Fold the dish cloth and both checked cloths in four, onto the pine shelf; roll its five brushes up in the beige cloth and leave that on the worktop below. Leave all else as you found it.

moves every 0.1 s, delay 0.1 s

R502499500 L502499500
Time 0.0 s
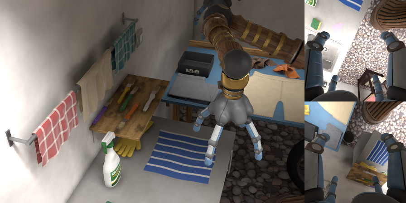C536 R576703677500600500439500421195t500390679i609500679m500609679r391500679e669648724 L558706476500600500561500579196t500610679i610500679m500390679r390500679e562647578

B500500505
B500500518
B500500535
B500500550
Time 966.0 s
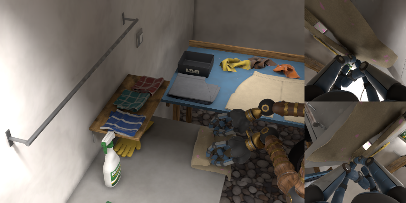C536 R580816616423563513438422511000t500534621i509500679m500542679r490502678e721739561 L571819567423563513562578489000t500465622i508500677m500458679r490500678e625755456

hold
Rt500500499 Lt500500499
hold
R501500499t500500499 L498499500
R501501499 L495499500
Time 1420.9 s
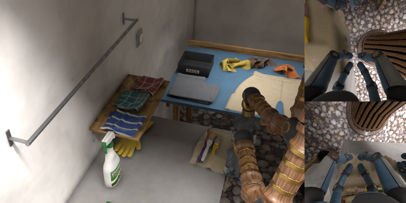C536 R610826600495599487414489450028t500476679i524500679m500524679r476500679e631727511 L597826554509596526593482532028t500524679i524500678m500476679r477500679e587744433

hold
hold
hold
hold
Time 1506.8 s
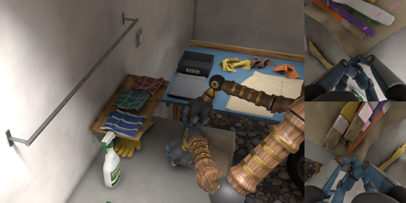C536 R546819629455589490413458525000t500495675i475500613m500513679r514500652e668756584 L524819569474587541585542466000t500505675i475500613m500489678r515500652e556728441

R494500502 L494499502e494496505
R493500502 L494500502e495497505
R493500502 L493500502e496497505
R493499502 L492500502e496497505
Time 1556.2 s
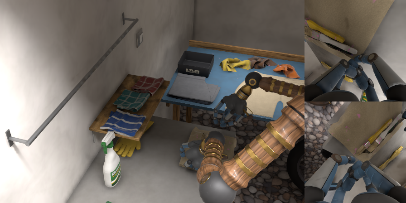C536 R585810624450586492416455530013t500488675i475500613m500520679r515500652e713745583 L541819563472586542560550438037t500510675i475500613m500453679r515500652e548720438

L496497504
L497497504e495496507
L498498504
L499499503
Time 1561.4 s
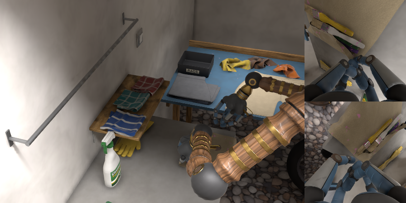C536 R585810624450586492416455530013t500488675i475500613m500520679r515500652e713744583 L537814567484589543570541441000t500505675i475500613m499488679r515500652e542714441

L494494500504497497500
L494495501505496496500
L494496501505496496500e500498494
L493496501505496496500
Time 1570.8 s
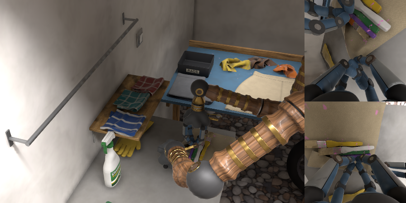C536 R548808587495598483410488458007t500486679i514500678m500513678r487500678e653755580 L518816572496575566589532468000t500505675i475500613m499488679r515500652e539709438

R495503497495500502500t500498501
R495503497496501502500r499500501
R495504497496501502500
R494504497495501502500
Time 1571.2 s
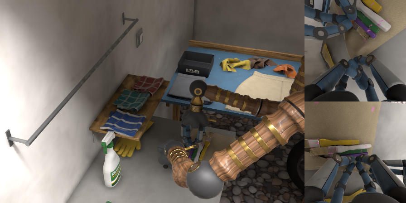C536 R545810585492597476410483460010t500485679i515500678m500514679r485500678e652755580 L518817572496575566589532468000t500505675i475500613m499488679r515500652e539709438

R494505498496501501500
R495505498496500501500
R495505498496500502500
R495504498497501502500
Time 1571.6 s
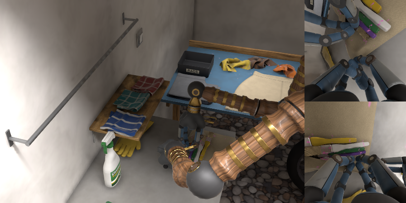C536 R542812584491595471410479462010t500485679i515500678m500514679r485500679e650755579 L518816572496575566589532468000t500505675i475500613m499488679r515500652e539709438

R496504498497501501500
R496503499
R497503499498500501500
R499502499
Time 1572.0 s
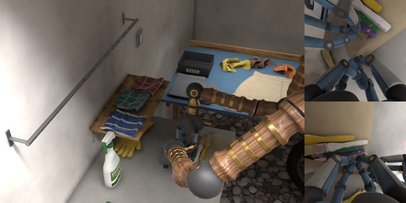C536 R539814583489593466410476463010t500485679i515500678m500514679r485500679e648754579 L518816572496575566589532468000t500505675i475500613m499488679r515500652e539709438

hold
R501499500
hold
hold
R500500501
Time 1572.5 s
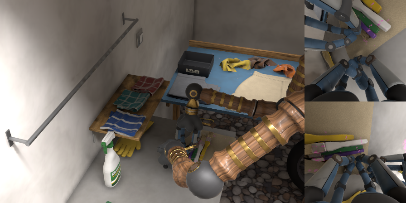C536 R538815583488593465410475464010t500485679i515500678m500514679r485500679e648754579 L518816572496575566589532468000t500505675i475500613m499488679r515500652e539709438

R498501502
R497502502
R497502503
R497502504
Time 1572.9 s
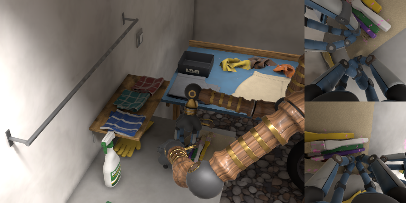C536 R537816583488593465410475464010t500485679i515500678m500514679r485500679e646754579 L518817572496575566589532468000t500505675i475500613m499488679r515500652e539709438

R496502504
R497503505
R498503505
R498502506
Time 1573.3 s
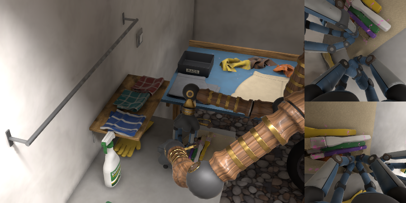C536 R535817585488593465410475464010t500485679i515500678m500514679r485500679e644754579 L518817572496575566589532468000t500505675i475500613m499488679r515500652e539709438

R498502506
R499502508
R500502509
R501502510
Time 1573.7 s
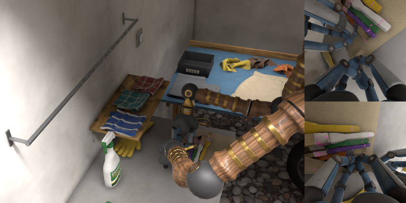C536 R534819588488593465410475464010t500485679i515500678m500514679r485500679e642753579 L518817572496575566589532468000t500505675i475500613m499488679r515500652e539709438

R502502511
R502501511
R502500510
R502500510
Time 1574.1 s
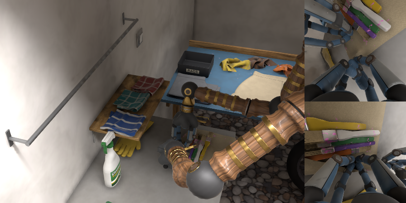C536 R534819593488593465410475464010t500485679i515500678m500514679r485500679e640753579 L518816572496575566589532468000t500505675i475500613m499488679r515500652e539709438

R503500510
R503499511
R502499511
R502499510
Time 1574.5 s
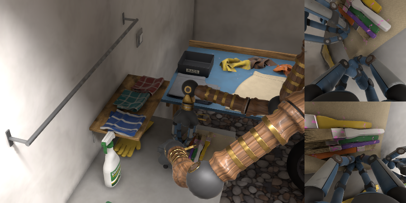C536 R535820598488593465410474464010t500485679i515500678m500514679r485500679e639753580 L518816572496575566589532468000t500505675i475500613m499488679r515500652e539709438

R503500510
R503500509e492498498
R502499509 Le498499503
R502499508
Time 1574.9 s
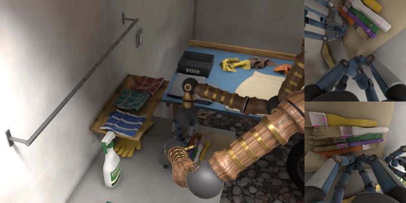C536 R535820602488593464410474464010t500485679i515500678m500514679r485500679e638752580 L518816572496575566589532468000t500505675i475500613m499488679r515500652e539709438

R502500508
R501499507
R502499507
R502499507
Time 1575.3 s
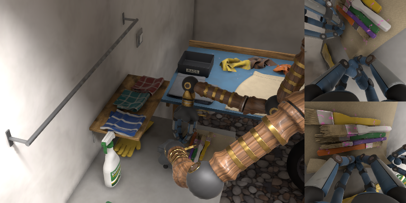C536 R536820606488593465410474464010t500485679i515500678m500514679r485500679e636752580 L518816572496575566589532468000t500505675i475500613m499488679r515500652e539709438

R501499506
R501499505
R502500505
hold
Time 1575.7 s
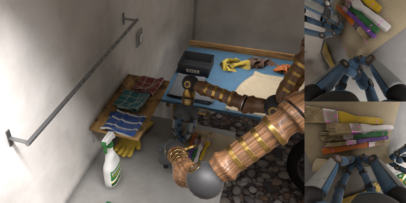C536 R536820608488593465410474464010t500485679i515500678m500514679r485500679e635752581 L518816572496575566589532468000t500505675i475500613m499488679r515500652e539709438

hold
R501499500
hold
hold
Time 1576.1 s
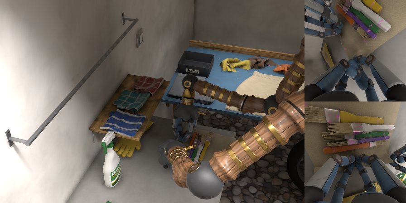C536 R536820609488593465410475464010t500485679i515500678m500514679r485500679e635752581 L518816572496575566589532468000t500505675i475500613m499488679r515500652e539709438

hold
hold
hold
hold
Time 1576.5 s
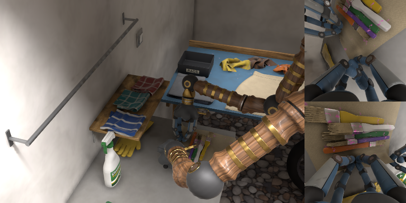C536 R536820609488593465410475464010t500485679i515500678m500514679r485500679e635752581 L518817572496575566589532468000t500505675i475500613m499488679r515500652e539709438

hold
hold
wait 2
R502498498501500500500t500497500i503500500m500504500r496500500
R502497496503500499500t500494500i506500500m500506500r494500500
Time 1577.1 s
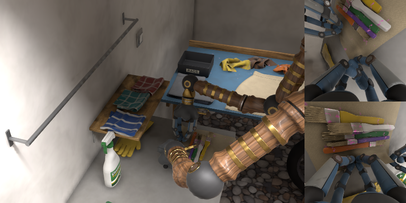C536 R536820609488593465410475464010t500485679i515500678m500514679r485500679e635752581 L518817572496575566589532468000t500505675i475500613m499488679r515500652e539709438

R503496495504499499500m500506500
R503496494504499499500
R503496493505499499500
R503496492506499499500
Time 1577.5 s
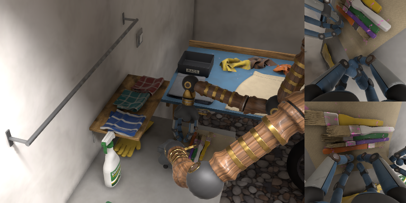C536 R537819607490595470410478462021t500479679i520500678m500520679r480500679e637752580 L518816572496575566589532468000t500505675i475500613m499488679r515500652e539709438

R503497492506499498500
R503498491506499498500
R503498491506500498500
R504498491507500498500
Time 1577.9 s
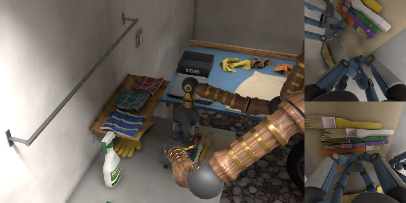C536 R538818603493597479410484459022t500479679i521500678m500521679r479500679e640753579 L518816572496575566589532468000t500505675i475500613m499488679r515500652e539709438

R504498491507499498500
R504498492506499498500
R503498492506500498500
R503499493506500498500
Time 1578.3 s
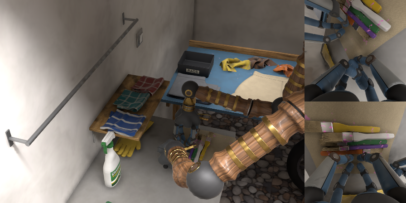C536 R539817600495599487410490457022t500479679i521500679m500521679r479500679e642754578 L518816572496575566589532468000t500505675i475500613m499488679r515500652e539709438

R503500494505499498500
R503501495505500498500
R503502496504500499500
R503502497503500499500
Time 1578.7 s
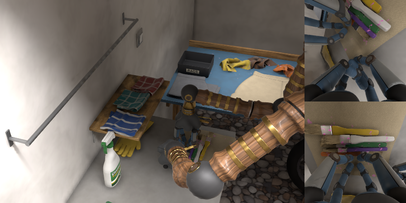C536 R540817597499600497410498456022t500479679i521500679m500521679r479500679e643754577 L518817572496575566589532468000t500505675i475500613m499488679r515500652e539709438

R502501498
hold
hold
R502500500
R502501500
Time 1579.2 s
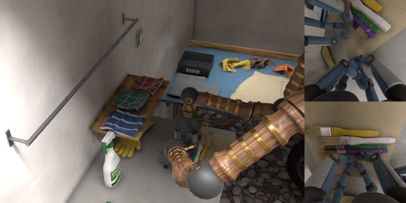C536 R540818596500600500410500456022t500479679i521500679m500521679r479500679e643754577 L518816572496575566589532468000t500505675i475500613m499488679r515500652e539709438

R502501500
R502501500
hold
Ri500500501
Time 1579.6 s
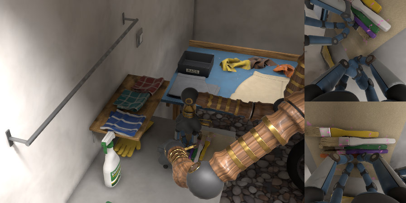C536 R541819596500600500410500456022t500479679i520500678m500521679r479500679e644754577 L518816572496575566589532468000t500505675i475500613m499488679r515500652e539709438

hold
hold
R500500501i502500501
R499500501
R498500502
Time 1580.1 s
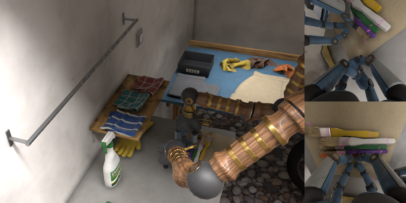C536 R541818596500600499410500456022t500479679i519500678m500521679r479500679e644754577 L518816572496575566589532468000t500505675i475500613m499488679r515500652e539709438

R497500502i502500501
R497500502
R497500502
R496500502i502501501
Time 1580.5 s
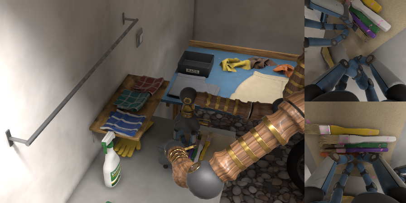C536 R539818597500600499410500456022t500479679i520499679m500521679r479500679e642753576 L518817572496575566589532468000t500505675i475500613m499488679r515500652e539709438

R496500502
R496500502
R496500502i502501502
R497500502
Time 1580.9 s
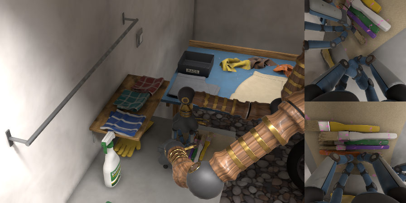C536 R537818598500600499410500456022t500479679i521500679m500521679r479500679e639753576 L518816572496575566589532468000t500505675i475500613m499488679r515500652e539709438

R498500501
R499500501
R499500501i502501501
hold
